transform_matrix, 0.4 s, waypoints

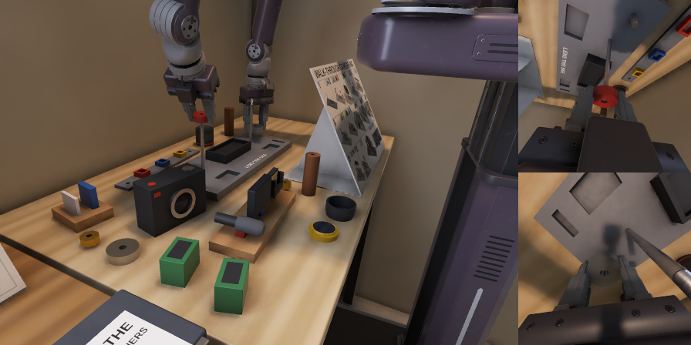R 452 -194 56, 1 0 -100, 57 82 0, 44. L 462 105 153, 11 -53 -84, 99 17 2, 34. Base. Camera 86 725 331, 32 -86 -40, -93 -37 5
right matrix: -0.818 0.575 0.008 0.452 0.575 0.818 -0.002 -0.194 -0.008 0.003 -1.000 0.056; gripper: 0.044
left matrix: -0.128 0.985 0.113 0.462 0.828 0.169 -0.535 0.105 -0.546 0.025 -0.837 0.153; gripper: 0.034
base: 0.000 0.000 0.000

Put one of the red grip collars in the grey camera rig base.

right matrix: -0.818 0.575 0.006 0.451 0.575 0.818 -0.002 -0.194 -0.006 0.002 -1.000 0.057; gripper: 0.034
left matrix: -0.143 0.986 0.089 0.462 0.864 0.168 -0.475 0.104 -0.483 0.009 -0.876 0.153; gripper: 0.000
